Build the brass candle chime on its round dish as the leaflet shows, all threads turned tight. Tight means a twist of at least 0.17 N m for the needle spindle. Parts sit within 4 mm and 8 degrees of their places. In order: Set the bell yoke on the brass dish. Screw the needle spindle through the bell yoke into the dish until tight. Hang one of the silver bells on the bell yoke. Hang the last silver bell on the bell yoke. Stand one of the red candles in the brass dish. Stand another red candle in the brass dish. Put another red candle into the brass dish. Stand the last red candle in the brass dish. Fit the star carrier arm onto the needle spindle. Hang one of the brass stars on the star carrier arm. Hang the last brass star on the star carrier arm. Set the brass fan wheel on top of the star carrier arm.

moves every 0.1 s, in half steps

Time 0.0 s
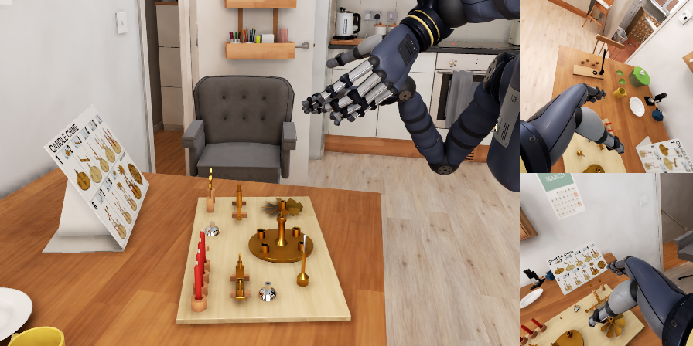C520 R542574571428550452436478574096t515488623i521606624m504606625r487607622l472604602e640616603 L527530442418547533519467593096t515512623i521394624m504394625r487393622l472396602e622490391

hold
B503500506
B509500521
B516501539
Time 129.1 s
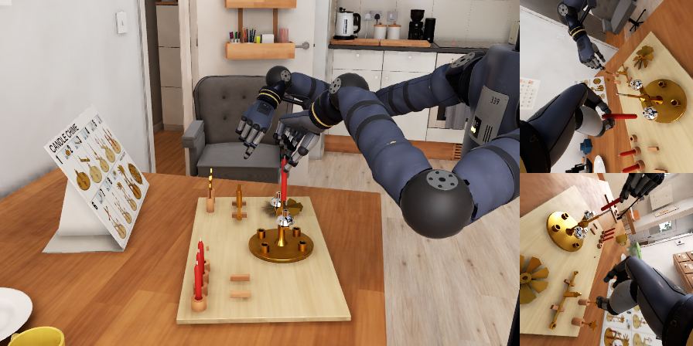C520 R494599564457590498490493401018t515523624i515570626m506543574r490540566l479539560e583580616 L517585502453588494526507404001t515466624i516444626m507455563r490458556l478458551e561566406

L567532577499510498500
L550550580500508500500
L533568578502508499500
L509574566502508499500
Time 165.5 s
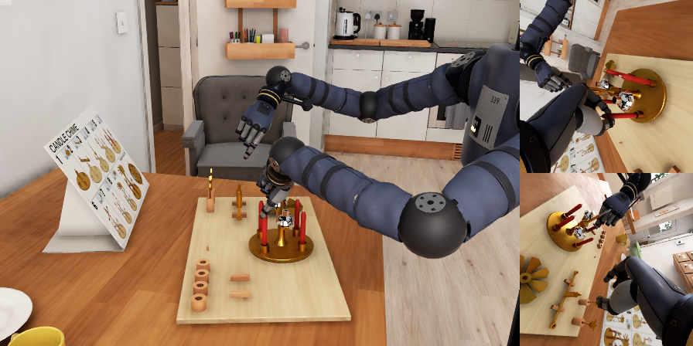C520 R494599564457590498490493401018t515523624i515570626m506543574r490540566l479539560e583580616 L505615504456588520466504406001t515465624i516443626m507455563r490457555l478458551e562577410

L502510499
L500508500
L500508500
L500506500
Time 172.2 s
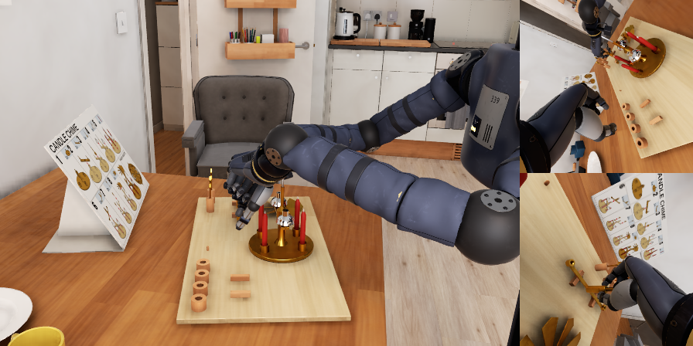C520 R487628564486588545402493483004t515532624i516558626m506544569r490540560l479539555e580597598 L492599465457590503507507400019t515477625i515430626m507457574r490460566l479461560e573567391

R500488500
R502468499500496500500m500500497r500501497l500501498
R503448498498488501500
R507434492500476500500m500500497l500501498
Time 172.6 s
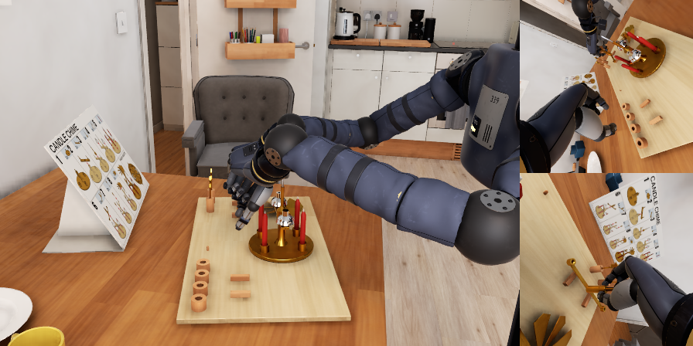C520 R488620564483588543403493477004t516533624i516558626m507544566r490541557l479540552e579595599 L492599465457590503507507400019t515477625i515430626m507457574r490460566l479461560e573567391

R512428486500468500500m500500497r499501499
R514428479500464500500
R518432477500462500500
R518434474500460500500m500501499r500502499l500501499
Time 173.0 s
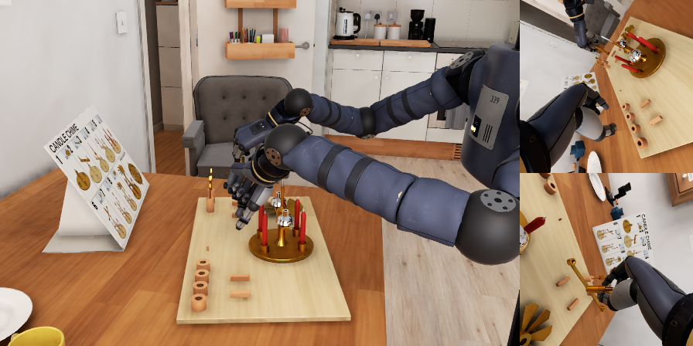C520 R491605559472588538413493451004t516533624i516558626m507544563r490541556l478541551e579589605 L492599465457590503507507400019t515477625i515430626m507457574r490460566l479461560e573567391

R520442470499460498500
R519446468499460498500
R520448467500462500500
R522450466500462500500
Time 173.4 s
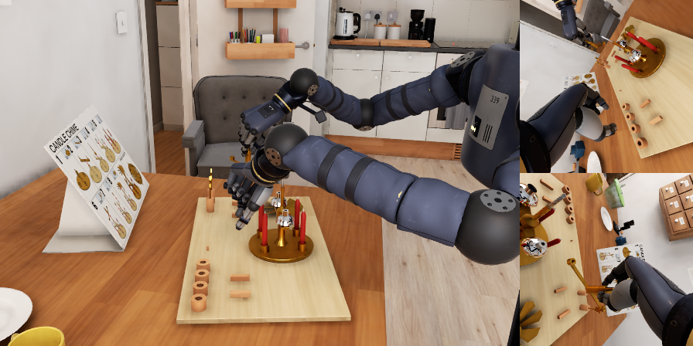C520 R495594552462588528431493428004t516533624i516558626m507545562r490543556l478542550e579584609 L492599465457590503507507400019t515477625i515430626m507457574r490460566l479461560e573567391

R522456463499462498500
R524456462499460498500
R524458459500460500500
R524462459500462500500
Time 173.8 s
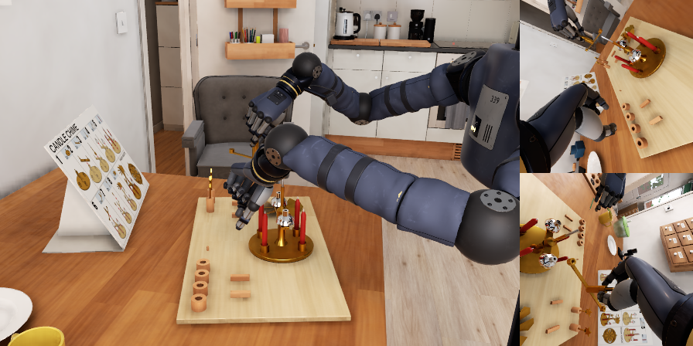C520 R499585543456588516455494411004t516533624i516558626m507545562r490543556l478542550e577580610 L492599465457590503507507400019t515477625i515430626m507457574r490460566l479461560e573567391

R525464456499462498500
R526466455499462498500
R527468452500460500500
R528470451500460500500
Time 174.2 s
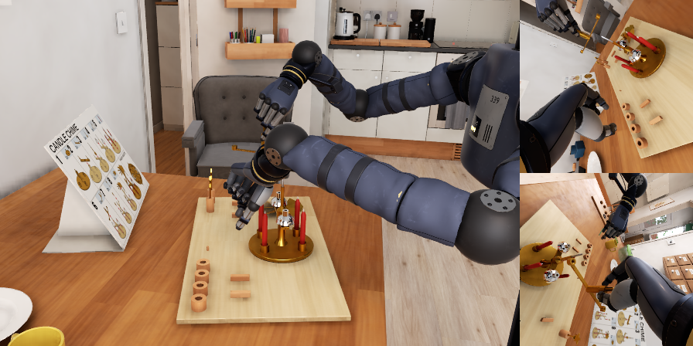C520 R505578532453588502483494402004t516533624i516558626m507545562r490543556l478542550e573577607 L492599465457590503507507400019t515477625i515430626m507457574r490460566l479461560e573567391

R530472447500462500500
R532478443499462498500
R533488440499462498500
R535502439500462500500
